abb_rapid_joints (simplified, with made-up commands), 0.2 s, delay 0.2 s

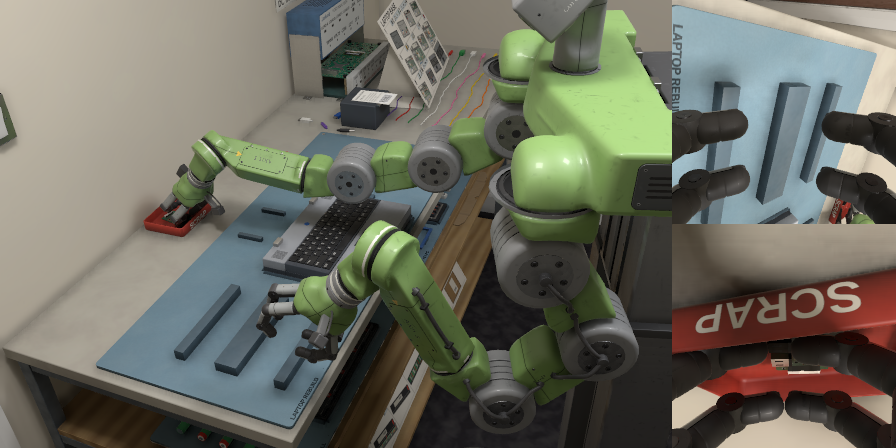R joints 7 58 4 39 145 77 90, 829 -344 868, 55 -28 -79, 45 89 0, 12, tips 18 -16 131, 18 12 131, -18 8 130, -18 -8 130. L joints 4 -32 64 121 130 148 -60, 444 181 989, 65 -12 -75, 75 -1 66, 38, tips 18 27 131, 18 -27 130, -18 -28 131, -18 27 131. Torso joints 598. Base. Camera 197 951 1726, 16 -82 -55, -99 -15 -6
T_ROB_R: MoveAbsJ [7.1,57.7,4.4,38.5,145.1,76.5,90.0], v10, fine, tool0;
T_ROB_R: g_MoveTo 11.6;
T_ROB_R: Set_thumb [18.3,-15.7,130.9];
T_ROB_R: Set_index [18.4,11.9,130.5];
T_ROB_R: Set_middle [-18.4,7.7,130.1];
T_ROB_R: Set_ring [-18.4,-8.3,130.0];
T_ROB_L: MoveAbsJ [4.2,-32.1,64.5,121.5,130.4,147.9,-59.6], v10, fine, tool0;
T_ROB_L: g_MoveTo 38.3;
T_ROB_L: Set_thumb [18.3,27.2,131.0];
T_ROB_L: Set_index [18.4,-27.1,130.5];
T_ROB_L: Set_middle [-18.4,-27.5,130.9];
T_ROB_L: Set_ring [-18.4,27.4,130.8];
Set_torso [598.3];
Set_base [0.0,0.0,0.0];

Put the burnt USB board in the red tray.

T_ROB_R: MoveAbsJ [7.1,57.6,4.4,38.7,145.1,76.5,90.0], v10, fine, tool0;
T_ROB_R: g_MoveTo 26.9;
T_ROB_R: Set_thumb [18.4,-22.6,129.9];
T_ROB_R: Set_index [18.4,20.3,130.5];
T_ROB_R: Set_middle [-18.4,20.1,130.1];
T_ROB_R: Set_ring [-18.4,-19.6,130.0];
T_ROB_L: g_MoveTo 38.2;
T_ROB_L: Set_thumb [18.3,27.2,130.9];
T_ROB_L: Set_index [18.4,-27.0,131.0];
T_ROB_L: Set_middle [-18.4,-27.2,130.8];
T_ROB_L: Set_ring [-18.4,28.1,131.3];
Set_base [0.1,0.1,0.0];
